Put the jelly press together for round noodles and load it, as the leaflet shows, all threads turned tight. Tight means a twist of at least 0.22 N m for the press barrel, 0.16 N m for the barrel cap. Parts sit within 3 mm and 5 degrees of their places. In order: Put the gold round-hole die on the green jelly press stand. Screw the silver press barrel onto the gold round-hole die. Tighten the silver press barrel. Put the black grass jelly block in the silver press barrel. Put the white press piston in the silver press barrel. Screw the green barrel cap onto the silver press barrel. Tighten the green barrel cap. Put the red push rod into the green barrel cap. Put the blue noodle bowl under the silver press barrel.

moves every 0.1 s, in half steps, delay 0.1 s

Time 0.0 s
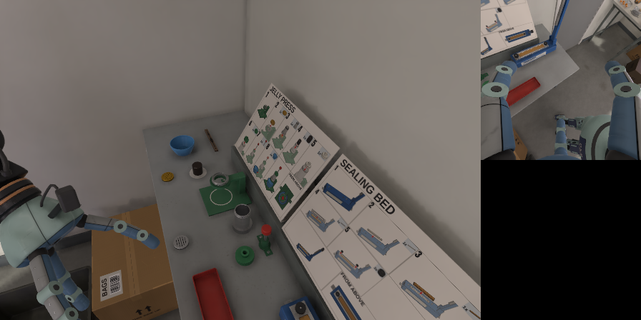C542 R457594292566565462439516422142t500418647i571541647m429541647e379516246

hold
B502500497
B509500489
B518500478
B527501467
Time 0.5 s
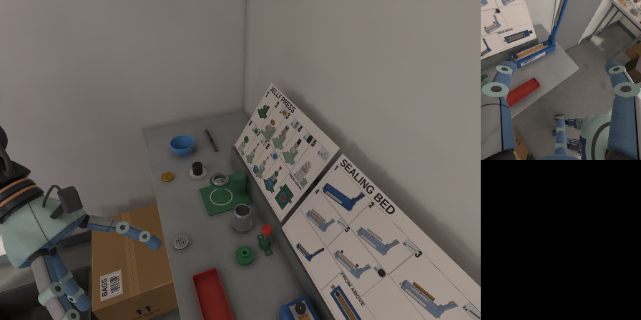C542 R459594291565565461438516423142t500418647i571541647m429541647e380516247

B534501458
B542500448
B548499440
B553499433
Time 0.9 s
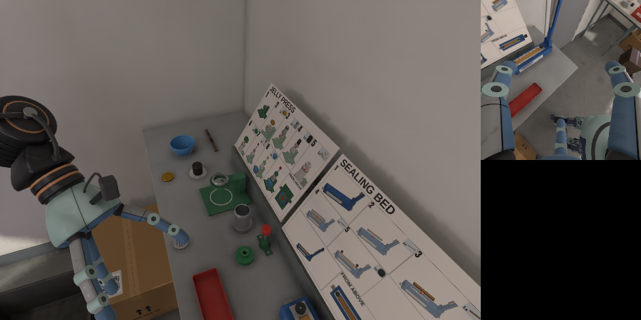C542 R468594296559565453428516433142t500418647i571541647m429541647e383516261

B557499428
B560499426
B562498423
B563498421
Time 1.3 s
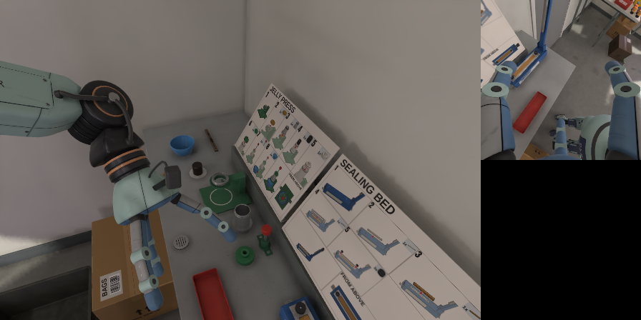C542 R485594300547565441415516450142t500418647i571541647m429541647e394516284

B561498422
B560498424
B556498430
B552499435
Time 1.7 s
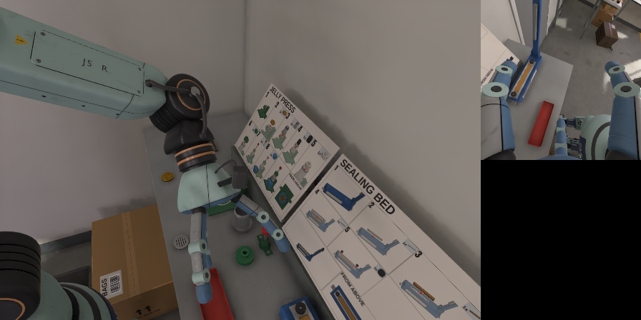C542 R503594300532565431405516472142t500418647i571541647m429541647e410516305

B546500442
B540500450
B533500458
B524500469
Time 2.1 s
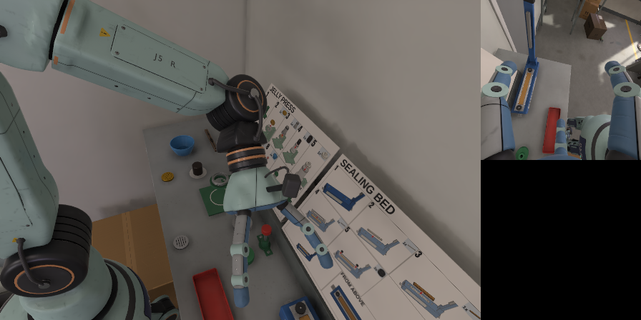C542 R516594297520565427402516488142t500418647i571541647m429541647e427516319

B517501479
B508501490
hold
hold
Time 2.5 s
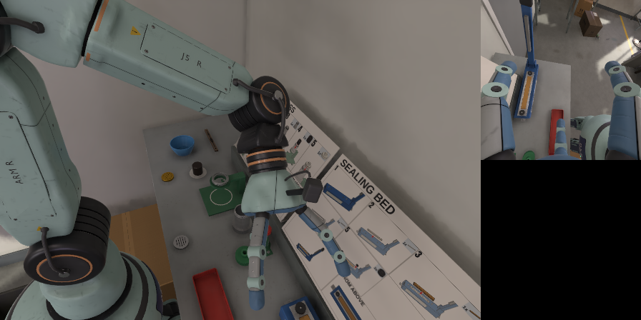C542 R520594296516565426401516493142t500418647i571541647m429541647e433516323

hold
hold
hold
hold
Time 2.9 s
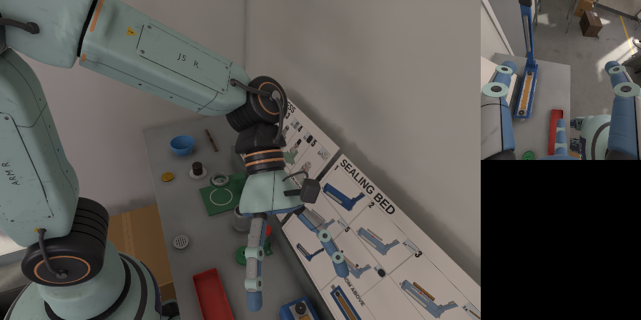C542 R519594295516565426402516493142t500418647i571541647m429541647e433516323

hold
hold
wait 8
R507508513502500500500t500508500i493496500m507496500
R513516528505498497500t500512500i490494500m510494500
